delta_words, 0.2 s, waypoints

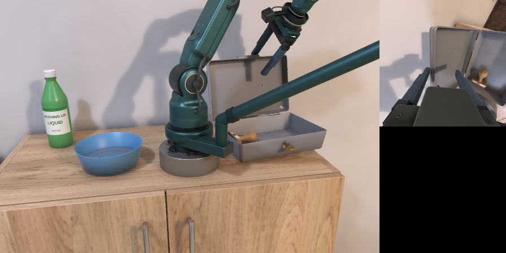R 196 150 933, -38 78 50, 25 60 -76, 64. Camera 360, -1 34 94, 100 3 0

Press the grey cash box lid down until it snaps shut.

R right 10 up 6 near 30 ccw 1 close 1
